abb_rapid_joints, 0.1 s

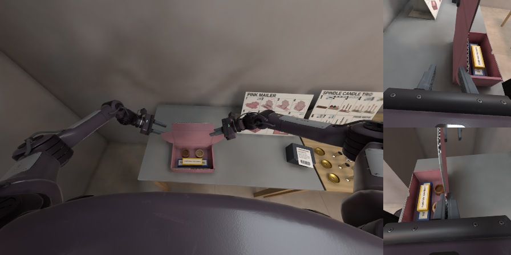R joints 72 45 -110 80 -20 40 44, 502 -89 202, -5 84 -54, 100 4 -2, 3. L joints 47 45 -63 60 -63 35 7, 523 189 187, 3 -84 -55, -100 -4 1, 43. Torso joints 937. Base. Camera 129 4 816, 55 3 -83, 5 -100 0
T_ROB_R: MoveAbsJ [72.0,45.4,-110.2,79.6,-20.2,40.4,43.7], vmax, fine, tool0;
T_ROB_R: g_MoveTo 2.5;
T_ROB_L: MoveAbsJ [47.1,45.4,-63.0,60.2,-63.4,35.2,7.1], vmax, fine, tool0;
T_ROB_L: g_MoveTo 43.5;
Set_torso [937.4];
Set_base [0.0,0.0,0.0];

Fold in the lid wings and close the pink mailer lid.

T_ROB_R: MoveAbsJ [71.9,45.4,-110.2,79.6,-20.0,40.3,43.6], vmax, fine, tool0;
T_ROB_R: g_MoveTo 0.1;
T_ROB_L: MoveAbsJ [42.7,48.5,-60.0,67.1,-61.4,33.0,9.6], vmax, fine, tool0;
Set_base [0.2,-0.1,0.0];
